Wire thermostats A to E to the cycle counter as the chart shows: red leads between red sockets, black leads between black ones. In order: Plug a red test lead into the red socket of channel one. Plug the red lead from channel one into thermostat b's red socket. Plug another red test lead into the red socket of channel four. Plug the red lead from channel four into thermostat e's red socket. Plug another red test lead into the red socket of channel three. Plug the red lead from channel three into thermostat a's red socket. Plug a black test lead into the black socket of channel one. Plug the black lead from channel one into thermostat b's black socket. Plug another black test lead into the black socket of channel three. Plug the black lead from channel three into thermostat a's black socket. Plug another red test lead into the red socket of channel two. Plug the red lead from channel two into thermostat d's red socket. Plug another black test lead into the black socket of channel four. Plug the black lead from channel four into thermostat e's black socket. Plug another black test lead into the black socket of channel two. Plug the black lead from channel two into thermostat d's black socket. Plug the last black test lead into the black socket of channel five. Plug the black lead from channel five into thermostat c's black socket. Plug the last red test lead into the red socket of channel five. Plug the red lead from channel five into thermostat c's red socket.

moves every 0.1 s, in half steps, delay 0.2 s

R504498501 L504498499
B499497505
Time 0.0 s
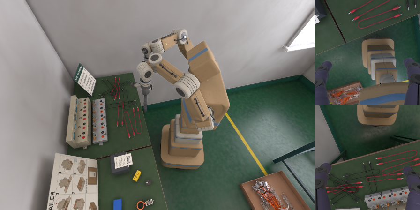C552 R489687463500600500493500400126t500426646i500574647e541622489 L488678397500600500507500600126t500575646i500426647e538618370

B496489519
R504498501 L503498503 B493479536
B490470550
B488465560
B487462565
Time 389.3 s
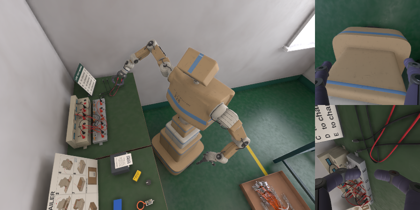C552 R406749504440565454574567498021t500481630i500518630e497674544 L615845360496596526426515434126t500575646i500426647e654738358

R517496527487526475500
R518496527487526475500
R519494525487526477500
R517496525489526477500
R517496527489528477500
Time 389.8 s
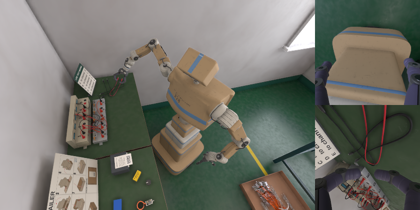C552 R411749512445573459584546470021t500481630i500518630e500672545 L615845360496596526426515434126t500575646i500426647e654738358

R517496527489530477500
R517496527490528478500e506500502
R518498527490528478500
R518498527490530480500
R518498527490530480500
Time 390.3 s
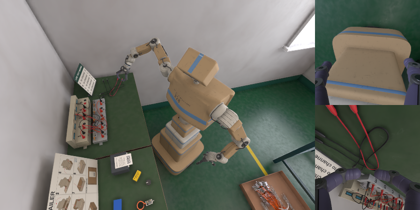C552 R415749519451579464580524444021t500481630i500518630e502670546 L615846360496596526426515434126t500575646i500426647e654738358

R518496527490530480500
R517496527492530480500
R517498527492532480500
R517500527494532481500
R515498524495528484500
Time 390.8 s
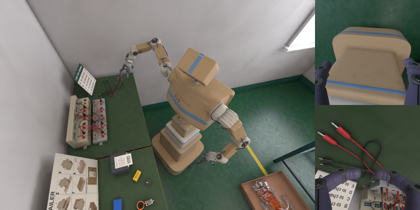C552 R420749527457585469563504423021t500481630i500518630e503669546 L615845360496596526426515434126t500575646i500426647e654738358

R516498522494526485500
R511498516496520488500
R507498511498512493500
R503498503499506496500
hold
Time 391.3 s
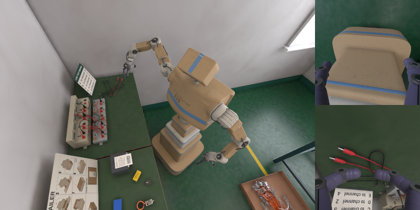C552 R424750534463589474541491409021t500481630i500518630e503669546 L615846360496596526426515434126t500575646i500426647e654738358

hold
R503496499
B500499501
B504493508
B512483520
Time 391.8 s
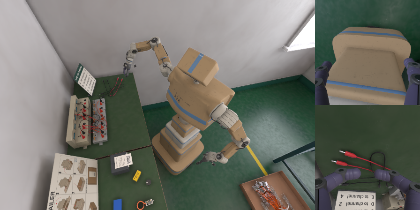C552 R424750534464590475538490408021t500481630i500518630e502668545 L615846360496596526426515434126t500575646i500426647e654738358

B520471534
B527461545
B531455552
B533453555
B533454554
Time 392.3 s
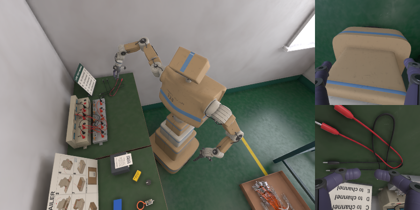C552 R397750522467590471549490413021t500481630i500518630e477669542 L606846370493596526434515426126t500575646i500426647e646739370

B530458550
B523467539
B515478526
B507489513
hold
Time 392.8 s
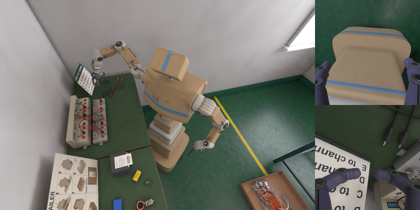C552 R356750496473590466563490423021t500481630i500518630e431668530 L589845383489596524448515416126t500575646i500426647e629739392

hold
hold
hold
hold
hold
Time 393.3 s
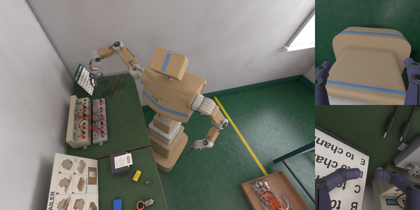C552 R355750494473590465564490424021t500481630i500518630e426668528 L589846384488596524449515415126t500575646i500426647e626738394

hold
R504496508499508496500
R506498515501516492500
R505500523500524487500
R508500528501530485500
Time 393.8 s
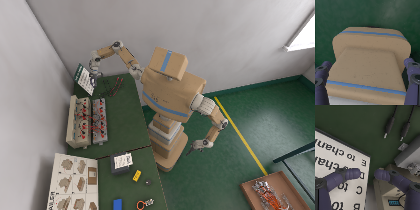C552 R355750495474590466561488421021t500481630i500518630e426668528 L589846384488596524449515415126t500575646i500426647e626738394

R509498530501532485500
R508498532501534484500
R509500530501534484500
R509500530502532486500
R509500530502532486500
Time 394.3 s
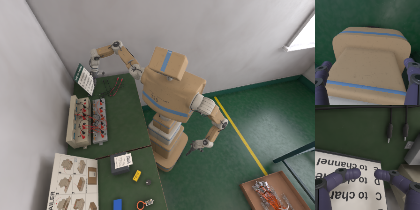C552 R357751503478594473533482408021t500481630i500518630e425668527 L589846384488596524449515415126t500575646i500426647e626738394

R509500530502534486500
R509502530504534489500
R509502530504534489500
R509500530504534489500
R511500529504534489500
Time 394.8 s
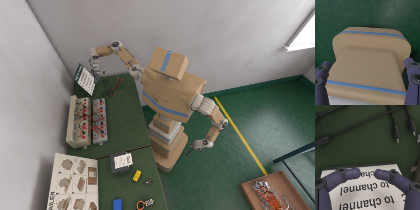C552 R359752512483597482501482402021t500481630i500518630e424668526 L589845384488596524449515415126t500575646i500426647e626738394

R511502531506534489500
R509502530505536491500
R510504528505536491500
R510504528505534491500
R509504530507534492500
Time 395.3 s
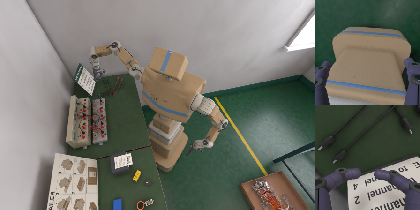C552 R361753521488599490467486407021t500481630i500518630e422668525 L589845384488596524449515415126t500575646i500426647e626738394

R509504530506536494500
R510506527506536494500
R508508526506534494500
R507510523508532494500
R506510519508528496500
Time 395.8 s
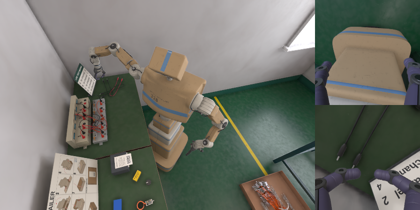C552 R364755529493600498437494422021t500481630i500518630e420670523 L589845384488596524449515415126t500575646i500426647e626738394

R505510510505520497500
R504508506503514499500
R504504501
R502500501502502501500
hold
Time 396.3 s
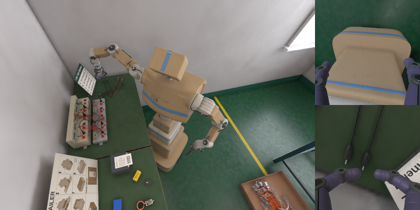C552 R365759533496600504423500436021t500481630i500518630e417672522 L589845384488596524449515415126t500575646i500426647e626738394

R503496499500500500500
R503498499500502500500
R503504499500512500500
R501512496500522500500
R501518496500528500500
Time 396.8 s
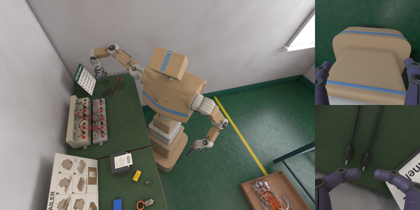C552 R365759533497600504421500438021t500481630i500518630e418672522 L589845384488596524449515415126t500575646i500426647e626738394

R503522497500528500500
R503526499500520500500
R501532498500512500500
R501528498
R503518499
